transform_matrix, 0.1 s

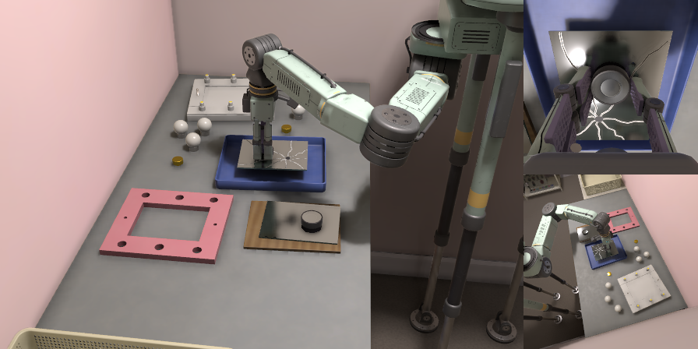R 617 110 59, 0 0 -100, 5 -100 0, 45. Base. Camera 433 1373 860, 12 -81 -57, -99 -14 -2
matrix: 0.999 0.054 0.004 0.617 0.054 -0.999 -0.004 0.110 0.004 0.004 -1.000 0.059; gripper: 0.045
base: 0.000 0.000 0.000

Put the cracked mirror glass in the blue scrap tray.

matrix: 0.998 0.061 -0.002 0.617 0.061 -0.998 -0.004 0.110 -0.003 0.004 -1.000 0.039; gripper: 0.037
